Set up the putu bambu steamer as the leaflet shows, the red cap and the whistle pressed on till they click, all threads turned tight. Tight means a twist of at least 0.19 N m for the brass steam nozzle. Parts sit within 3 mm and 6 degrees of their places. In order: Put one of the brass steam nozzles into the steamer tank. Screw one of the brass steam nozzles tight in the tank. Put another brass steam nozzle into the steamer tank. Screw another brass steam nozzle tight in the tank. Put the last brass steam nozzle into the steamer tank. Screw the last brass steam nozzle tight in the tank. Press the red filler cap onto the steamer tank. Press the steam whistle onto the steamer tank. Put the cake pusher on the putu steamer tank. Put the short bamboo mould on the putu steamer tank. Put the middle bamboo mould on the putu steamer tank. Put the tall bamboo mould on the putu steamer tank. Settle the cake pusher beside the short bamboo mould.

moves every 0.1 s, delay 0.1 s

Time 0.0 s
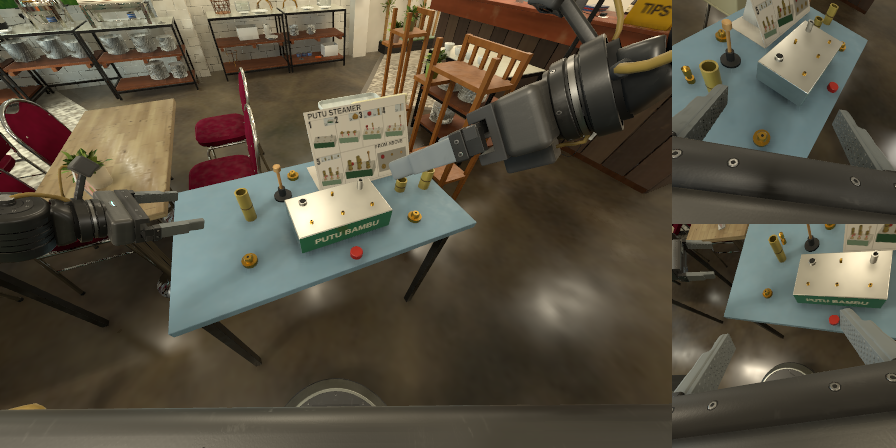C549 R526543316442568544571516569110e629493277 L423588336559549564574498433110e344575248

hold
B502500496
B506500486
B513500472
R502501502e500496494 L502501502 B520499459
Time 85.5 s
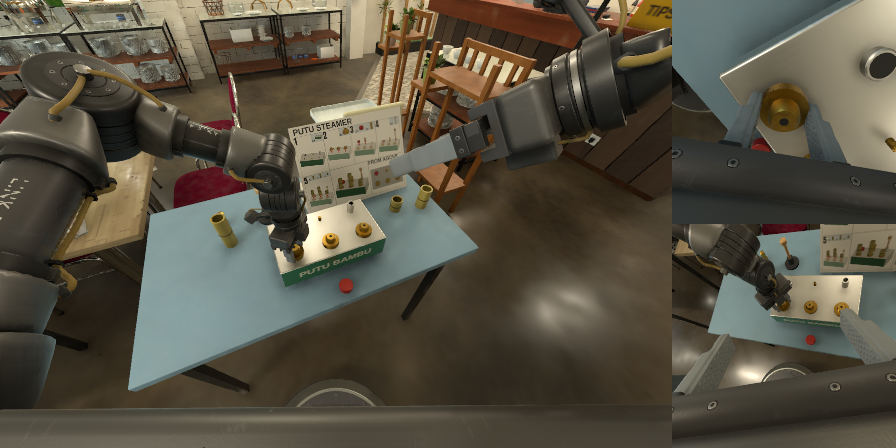C549 R526543316442568544571516569110e628493276 L471637340500600500557500582044e421533328

L499499500500562501500e509488499
L499499500500563501500
L499499500500563500500
L499499500500562501500e503496499
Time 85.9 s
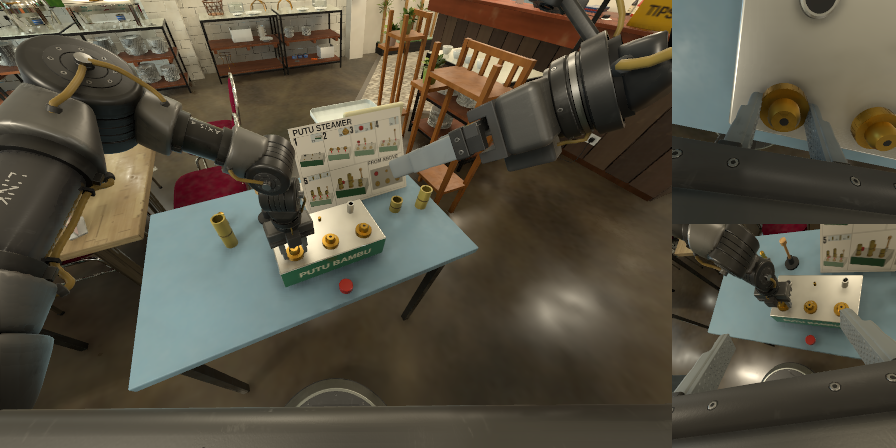C549 R526543316442568544571516569110e629493277 L471637340500600500597500523044e424530327

L499499500500562501500
L499499500500562500500e502499500
L499499500500562500500e502498500
L499499500500562500500
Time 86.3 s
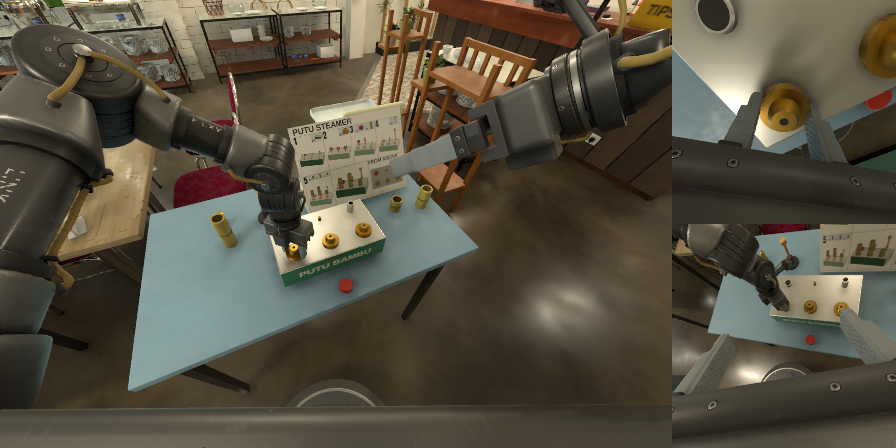C549 R526543316442568544571516569110e628493277 L471637340500600500576500435044e424529327

L499499500500562500500e499501500
L499499500500562500500
L499499500500562500500e499501500
L499499500500563500500e500500500
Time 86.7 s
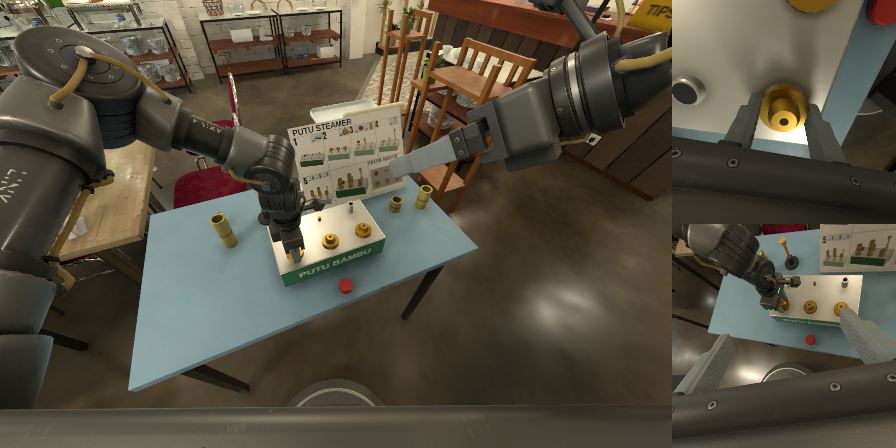C549 R526543316442568544571516569110e628493276 L471637340500600500514500401044e425529327

L499499500500562500500
L499499500500563500500e498501500
L499498500500562500500
L499498500500562500500
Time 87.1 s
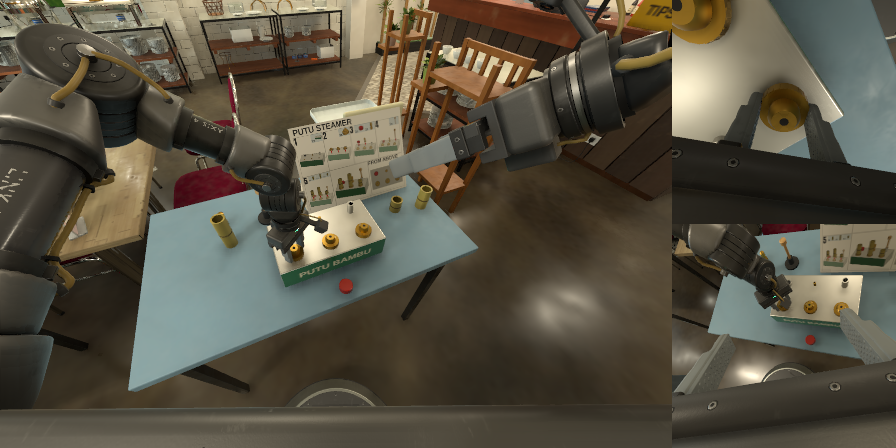C549 R526543316442568544571516569110e628493276 L471637340500600500428500431044e424529327

L499498500500558500500
L499498500500539500500
hold
hold
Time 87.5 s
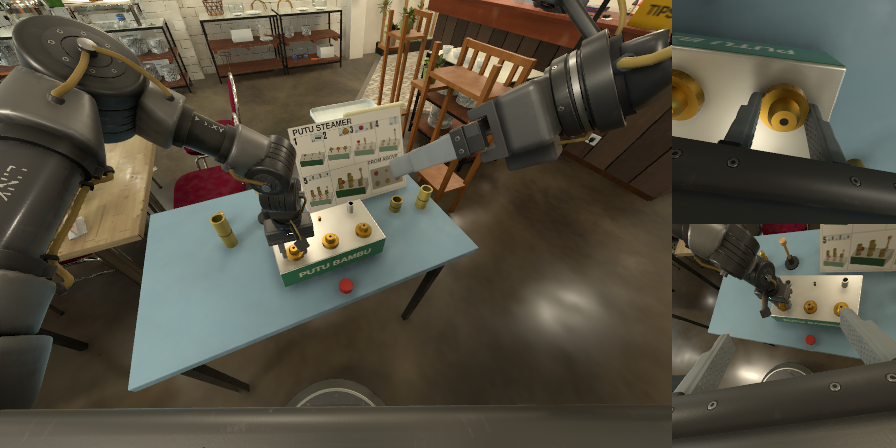C549 R526543316442568544571516569110e628493276 L471637340500600500402500478044e426527327

L499498500500500500500
hold
L499498500500496500514
L499498500500487500500
L499498500500473500500
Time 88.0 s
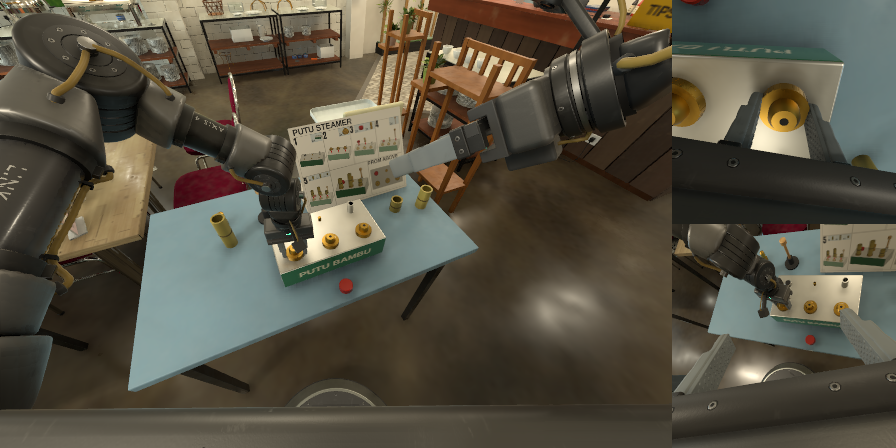C549 R526543316442568544571516569110e628493276 L471637340500600500403500476044e426527327

L499498500500456500500
L499498500500445500500
L499498500500440500500e492508501
L499498500500439500500
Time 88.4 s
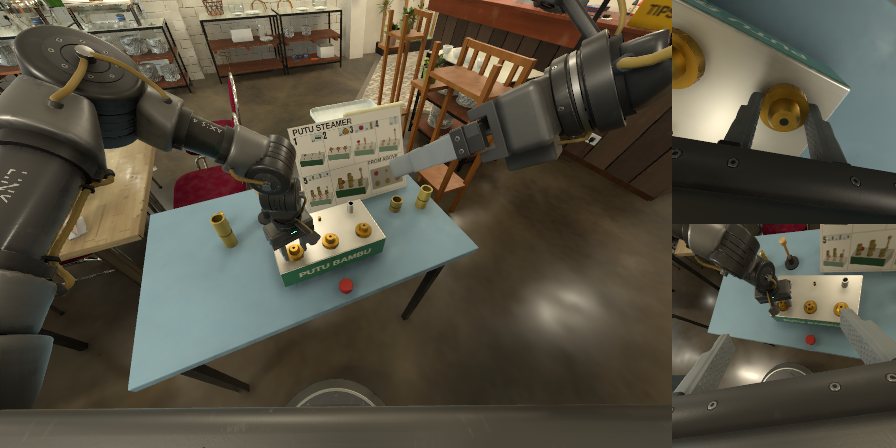C549 R526543316442568544571516569110e628493276 L471637340500600500432500427051e423530327

L500500499500439500500
L501501500500440500500
L501501500500441500500
L500500500501440500500e495509501
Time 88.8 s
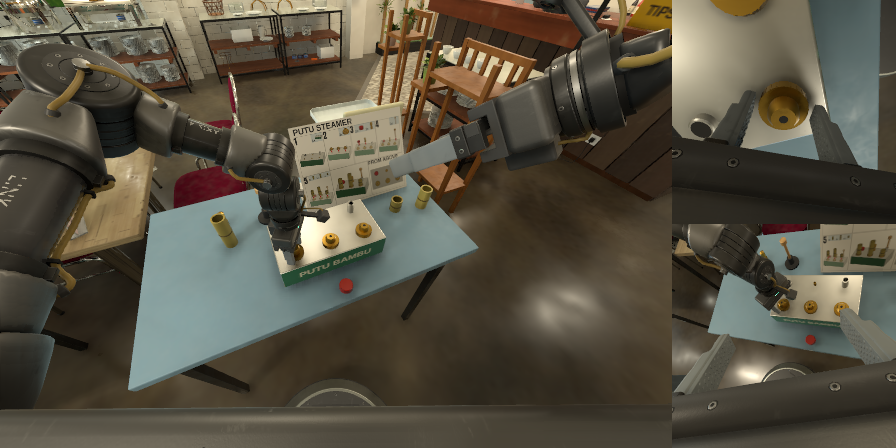C549 R526543316442568544571516569110e629493276 L471637340500600500516500401058e420535328

L500500500500439500500
L500499500500440500500
L500500500500441500500
L500500500500440501500
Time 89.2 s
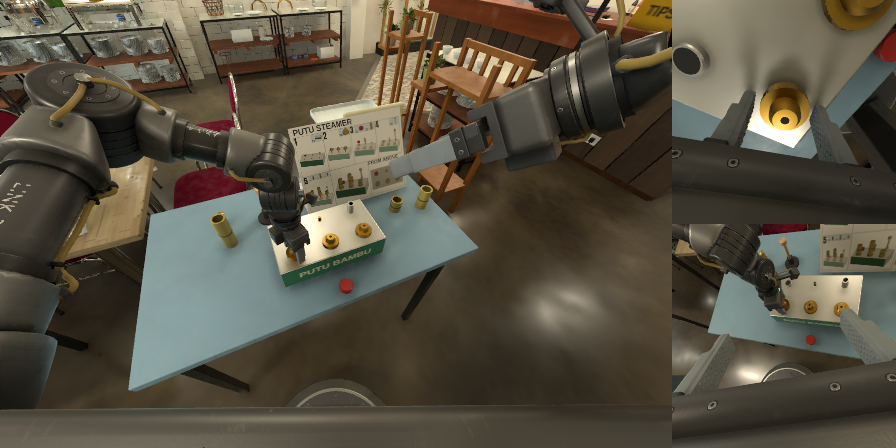C549 R526543316442568544571516569110e629493277 L471637340500600500582500443058e418539328

L500500500500440500500e497508500
L500500499500440500500
L500500499500440500500
L500500500500440500500e501499500
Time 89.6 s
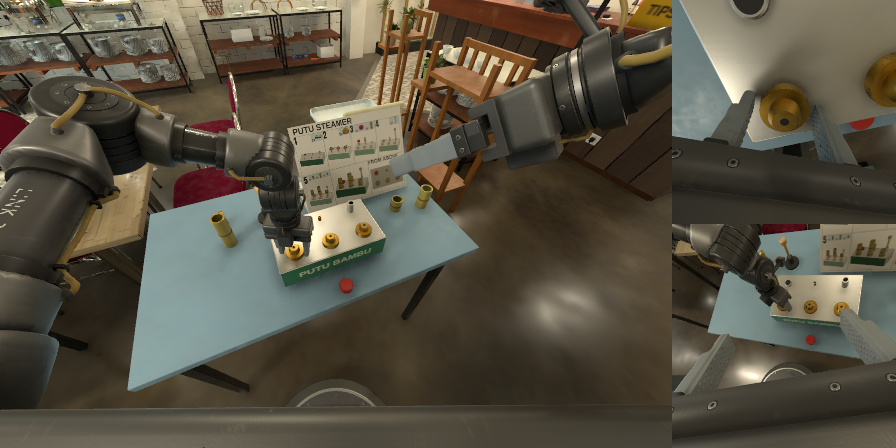C549 R526542316442568544571516569110e629493276 L471636340500600500598500520058e417542328

L500500500500440500500
L500499500500440500500
L500500499500440500500e501500500
L500500500500440500500e502496500
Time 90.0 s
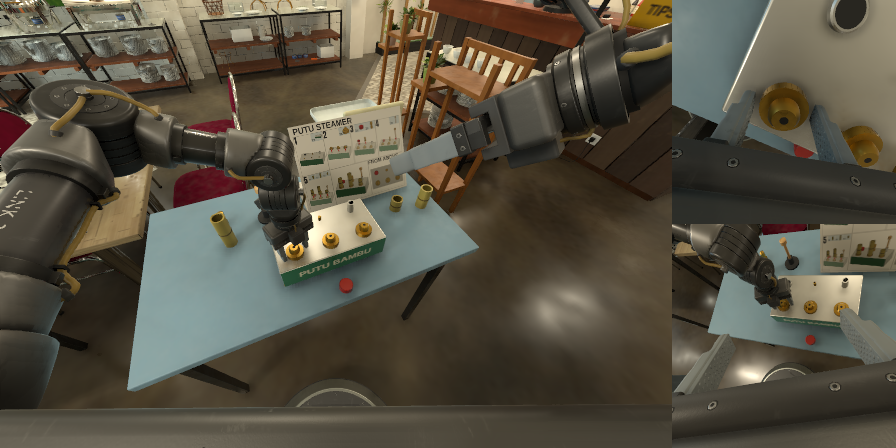C549 R526542316442568544571516569110e628493276 L471636340500600500562500579058e416542328

L500500500500440500500
L500500500500440500500e501499500
L499500500500440500500e502498500
L500499500500440500500
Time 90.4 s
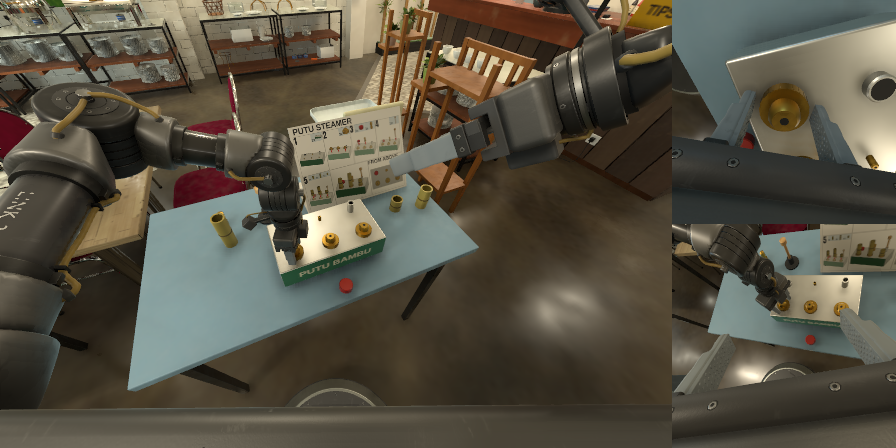C549 R526542316442568544571516569110e629493276 L471636340500600500486500599058e417541328

L500500499499440500500e501499500
L500501500499449500500
L500499501500464500500e502497500
L500500500500485500460
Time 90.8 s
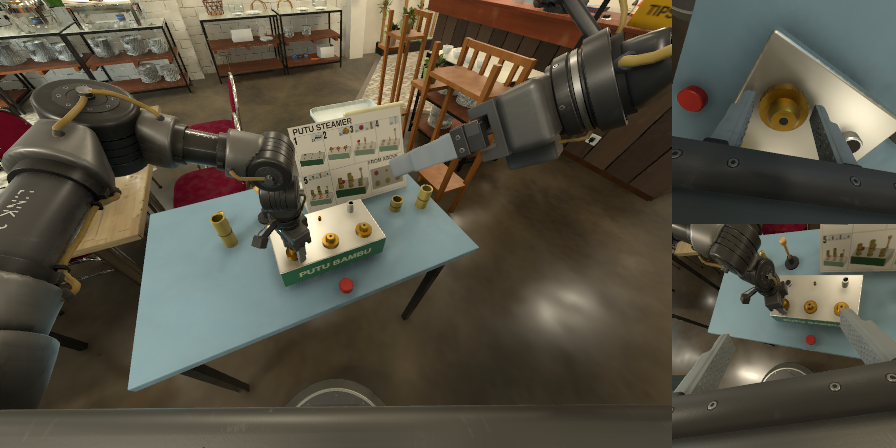C549 R526542316442568544571516569110e629493276 L471636340500600500423500564058e417542328

L500501500500504500460
L500502499500524500460
L500501499500543500460
L499500500500556500490e504488499
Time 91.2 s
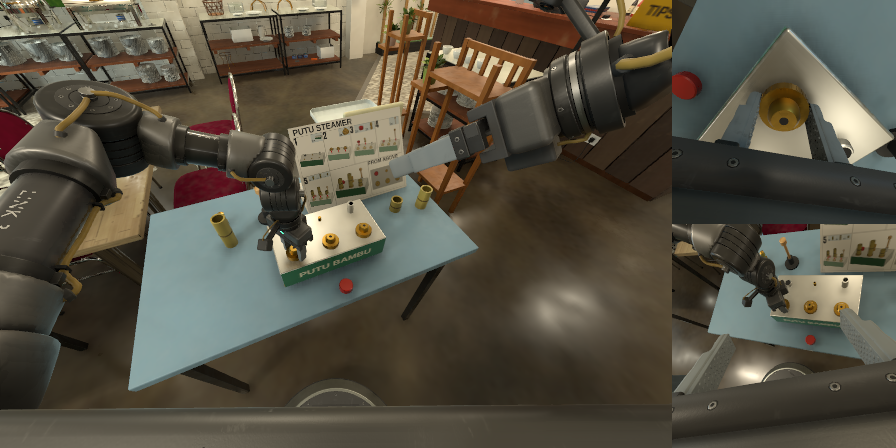C549 R526543316442568544571516569110e629493277 L471637340500600500431500572046e418541328

L499500500500561500490
L500500500500562500490
L499500500500561500490
L499500500500561500490e507486499
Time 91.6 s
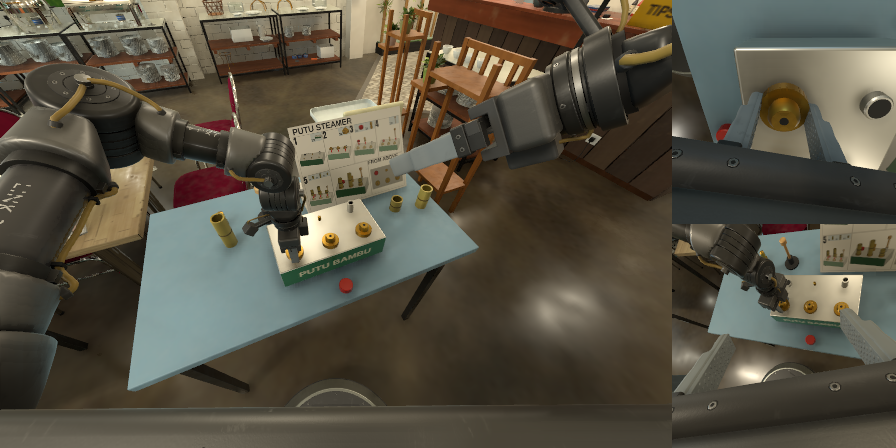C549 R526542316442568544571516569110e628493276 L471637340500600500505500600044e419536328

L499500500500561500490
L499500500500561500500
L499500500500561500500
L499500500500561500500e507487498
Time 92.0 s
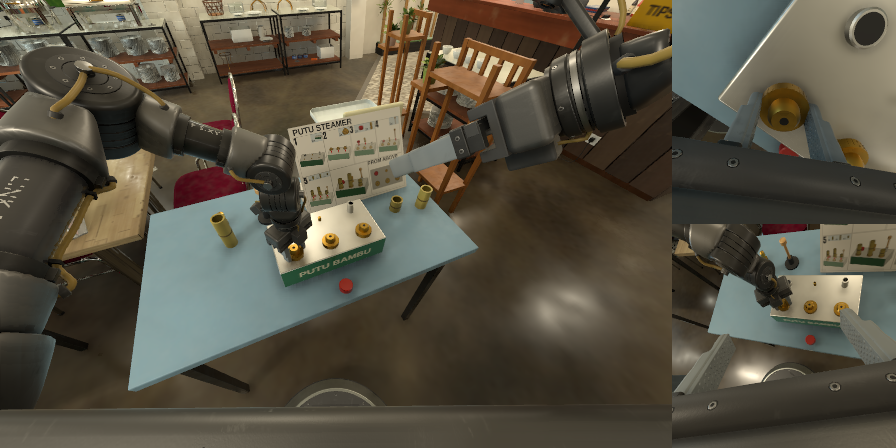C549 R526543316442568544571516569110e628493277 L471637340500600500582500557044e422532328

L499500500500562500500
L499499500500562500500
L499499500500561500500e500498500
L499499500500562500500
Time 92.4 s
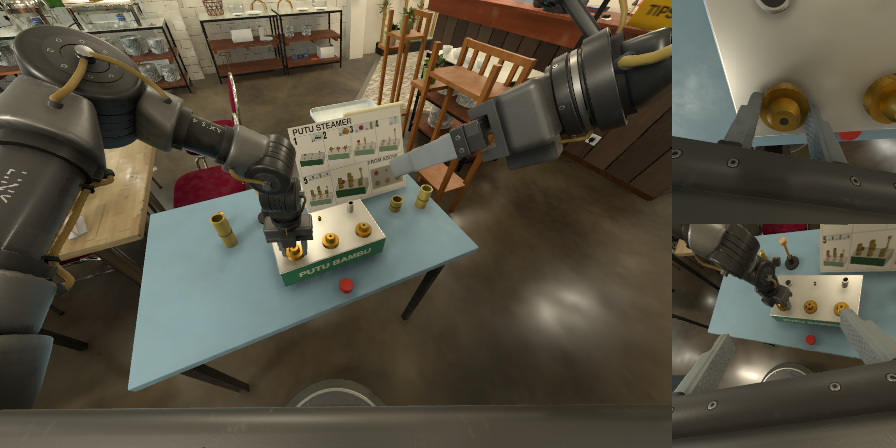C549 R526543316442568544571516569110e628493276 L471637340500600500599500488044e424528327

L500499500500562500500e497503501
L500499500500562500500
L500499500500561500500e499500500
L500499500500561500500e500500500
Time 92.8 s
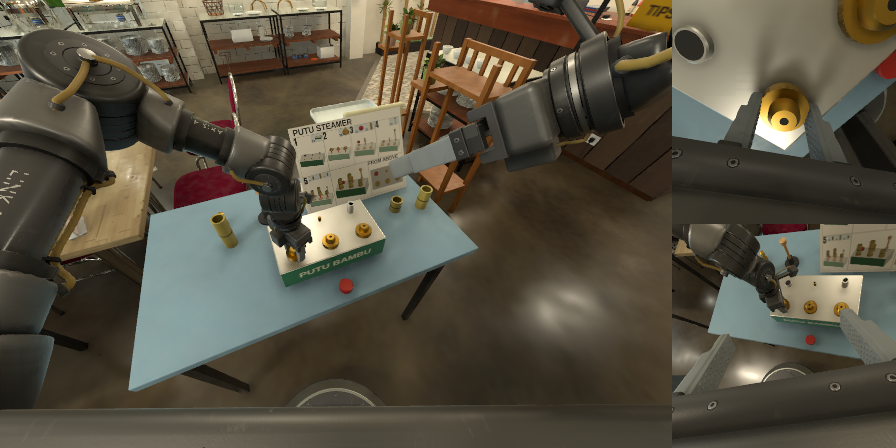C549 R526543316442568544571516569110e629493277 L471638340500600500550500413044e425529327

L500499500500562500500
L500499500500562500500e500500500
L500499500500561500500
L500499500500561500500e499501500
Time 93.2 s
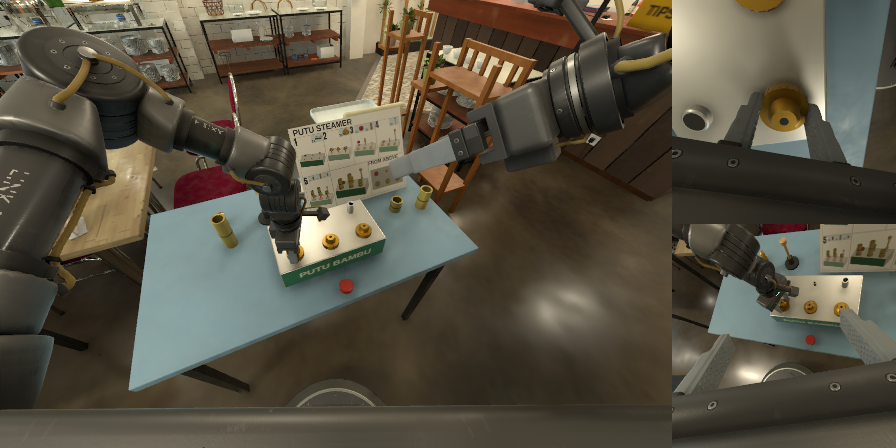C549 R526543316442568544571516569110e629493277 L471638340500600500480500402044e424529327

L500499500500562500500e499501500
L500499500500562500500
L500499500500561500500
L500499500500549500500
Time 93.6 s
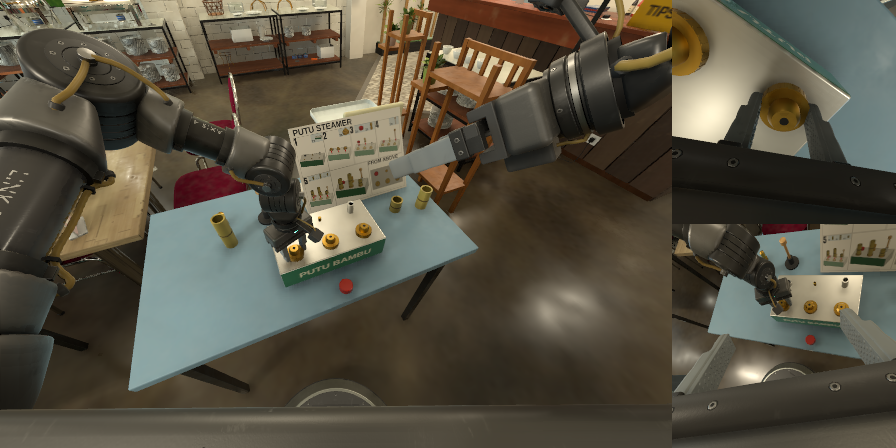C549 R526543316442568544571516569110e629493277 L471638340500600500415500448044e425528327

L500499500500527500500
hold
hold
hold
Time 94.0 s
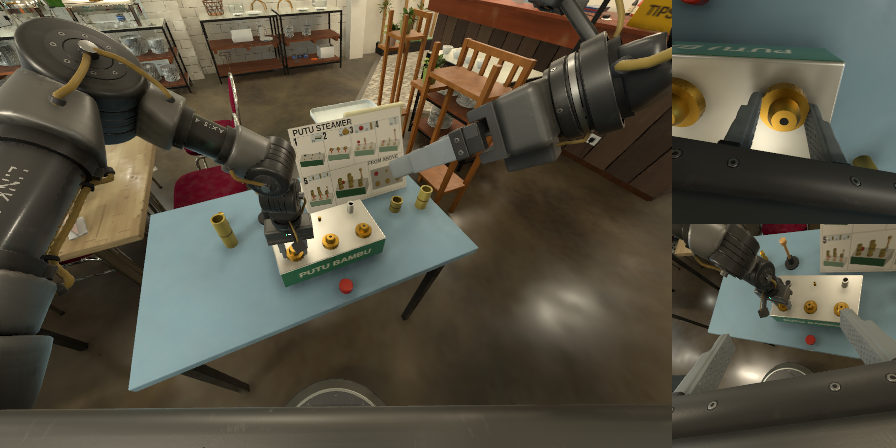C549 R526543316442568544571516569110e629493277 L471638340500600500402500479044e426527327

hold
hold
L499498500
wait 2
L500497500500492500514
L500497500500481500500
L500498499500464500500
L499501499500451500500
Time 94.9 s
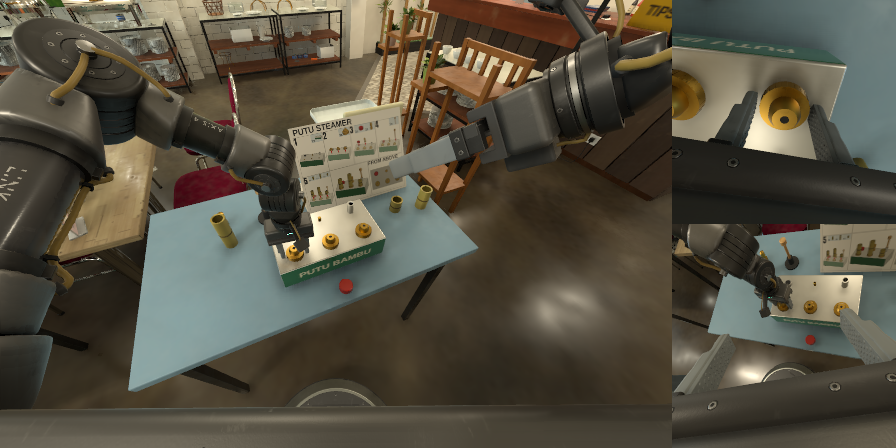C549 R526543316442568544571516569110e629493277 L471637340500600500410500457058e425528327

L500501500500443500500
L500500500500441500500e494509501
L500500500500440500500
L500500499500440500500
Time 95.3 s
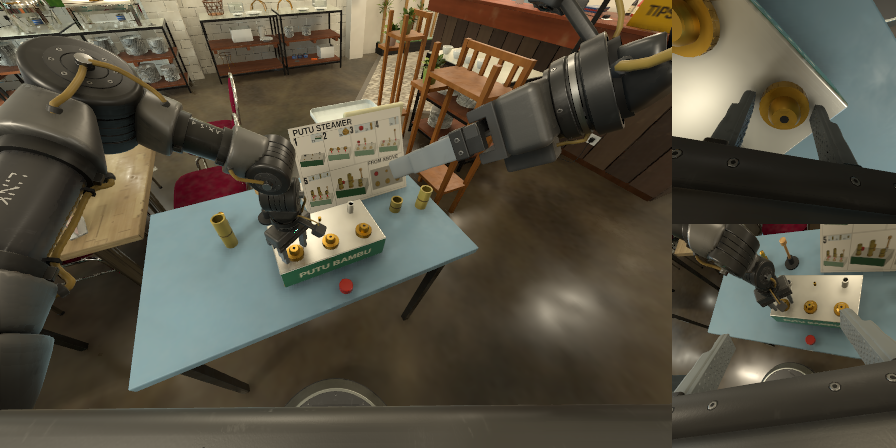C549 R526543316442568544571516569110e629493276 L471637340500600500457500410058e422532327

L500500499500440500500
L500500500500440500500
L499500500500440500500e495509501
L500500500500441500500
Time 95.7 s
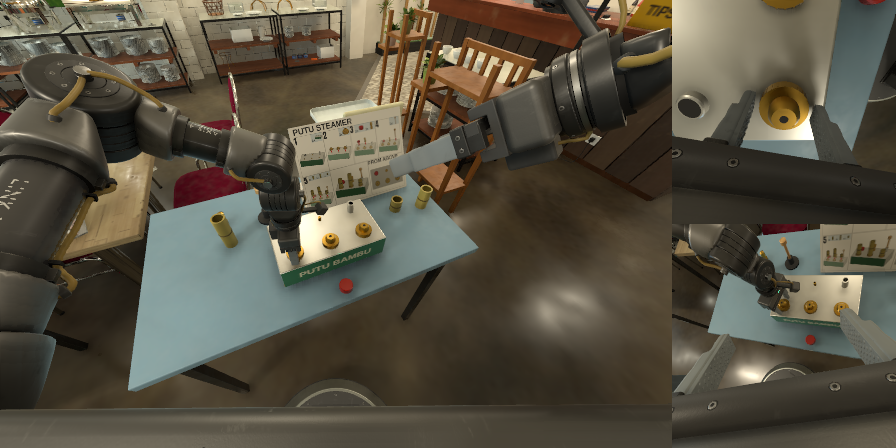C549 R526543316442568544571516569110e629493276 L471637340500600500544500410058e420537328

L500500500500440500500
L500500500500440500500
L500500500500440500500
L500500499500440500500e497508500
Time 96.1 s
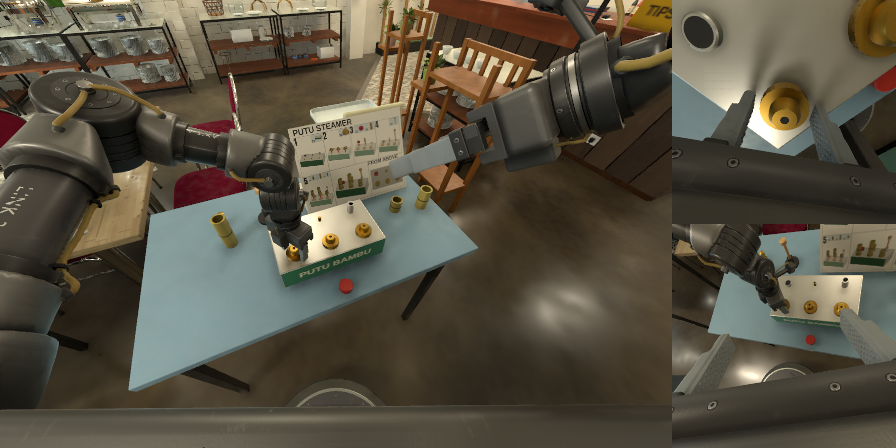C549 R526543316442568544571516569110e629493277 L471637340500600500592500460058e417541328

L500500500500440500500
L500500500500440500500e501499500
L500500500500440500500
L500500500500441500500e500500500
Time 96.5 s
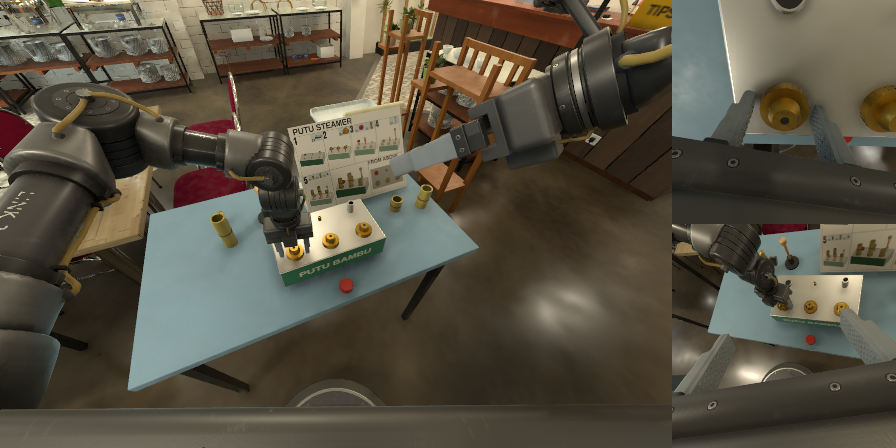C549 R526543316442568544571516569110e629493277 L471637340500600500592500539058e417542328

L500501499500440500500e501501500
L500499500500441500500e502498500
L500499500500440500500
L500500500500440500500e501499500
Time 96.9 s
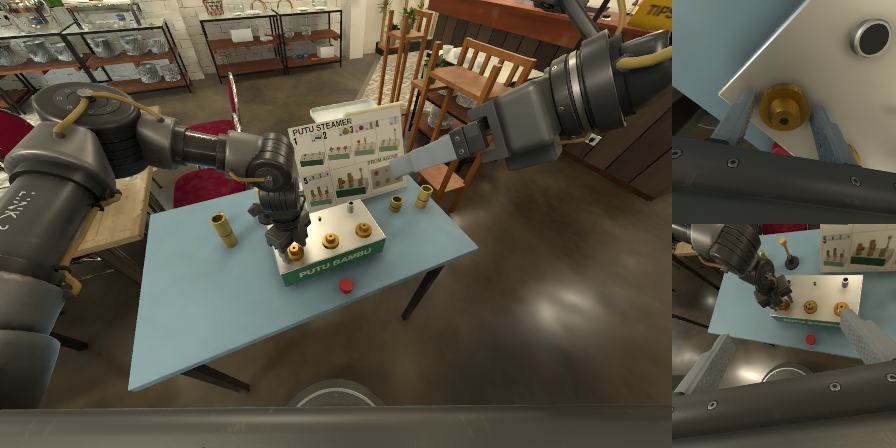C549 R526543316442568544571516569110e629493277 L471637340500600500536500593058e417543328

L500501499500440500500e502497500
L500499500500440500500
L500499500499440500500e500500500
L500500500499442500500e501497500
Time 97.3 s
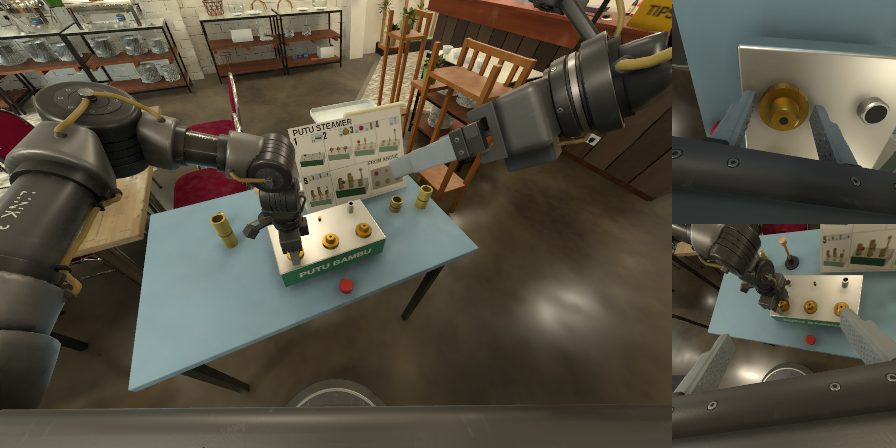C549 R526543316442568544571516569110e628493277 L471637340500600500458500591058e417543328

L500500500500456500500
L500500499500473500460
L500501499500495500460
L500501500500514500460
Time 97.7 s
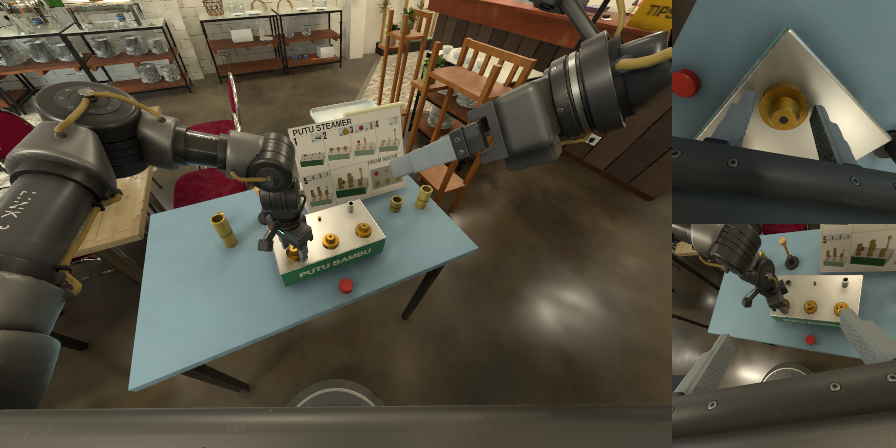C549 R526543316442568544571516569110e629493277 L471637340500600500418500557058e417543328

L500501500500535500460
L500500500500550500490e504490500
L500500500500558500490
L500500500500561500490
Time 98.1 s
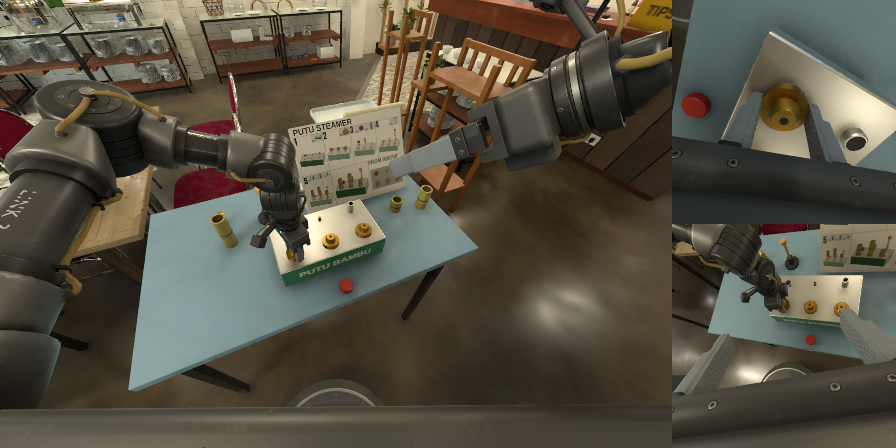C549 R526544316442568544571516569110e629493277 L471638340500600500463500593044e418540328

L500500500500562500500e505489499
L500500500500561500500
L500500500500560500500e506488499
L500500500500561500500
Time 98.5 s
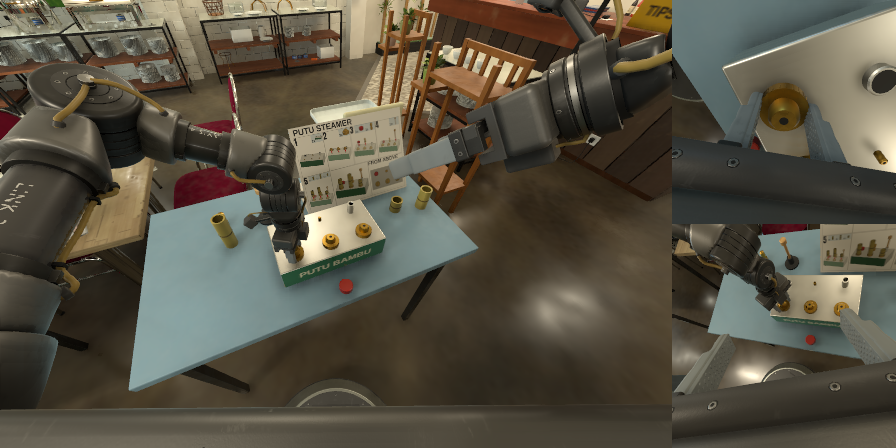C549 R526543316442568544571516569110e629493277 L471637340500600500543500590044e420536328

L500500500500561500500e507486498
L500500500500561500500
L500500500500561500500
L500500500500561500500
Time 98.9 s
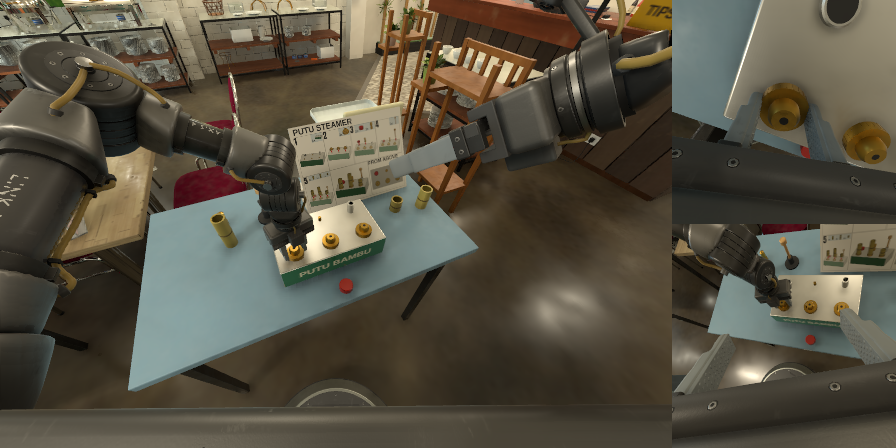C549 R526543316442568544571516569110e629493276 L471637340500600500592500540044e423531327

L500500500500561500500
L499500500500561500500e502497500
L499500500500562500500
L499500500500561500500e499500500
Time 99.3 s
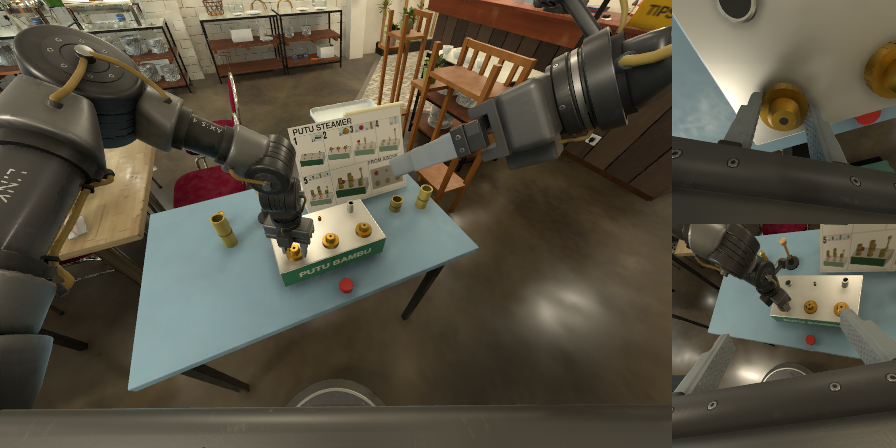C549 R526543316442568544571516569110e628493277 L471638340500600500587500451044e424529327

L499500500500561500500
L499500500500560500500e501500500
L499499500500561500500e499501500
L499499500500559500500
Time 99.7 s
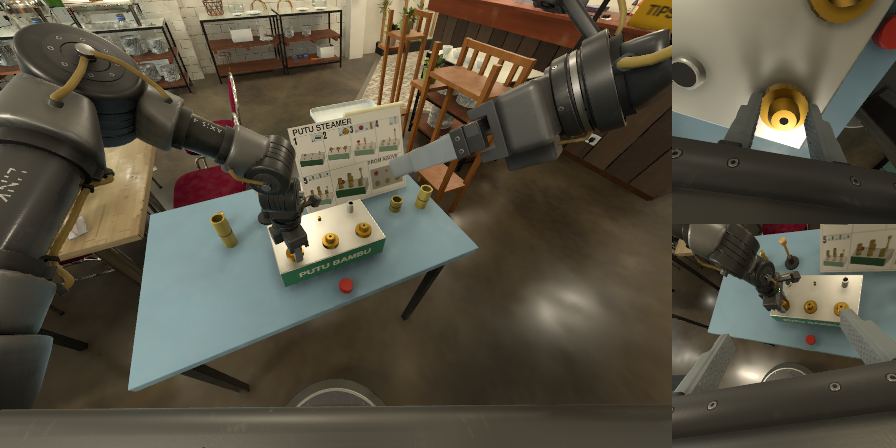C549 R526543316442568544571516569110e628493277 L471637340500600500534500406044e424529327

L499499500500548500500e500500500
L499499500500536500500e497504501
L499499500500529500500
L499499500500527500500
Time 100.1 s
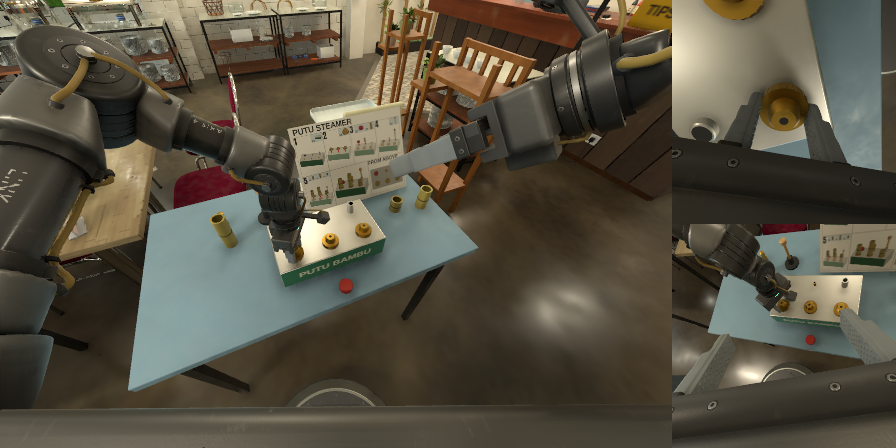C549 R526543316442568544571516569110e628493277 L471638340500600500474500403044e424530327

L499499500500527500500
L499499500500527500500
L499499500500527500500e501497499
L499499500500527500500e497503500
